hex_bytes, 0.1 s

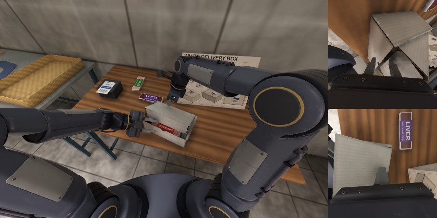R 28 451 418, -25 97 8, 25 -1 97, 0. L -46 490 304, 83 52 18, 19 -58 79, 37. Base. Head -3 50. Camera 579, 0 77 64, 100 0 0

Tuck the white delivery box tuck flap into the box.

7F67E4844800800800FFF7F17E57DB7F180E816A8C800800800800800
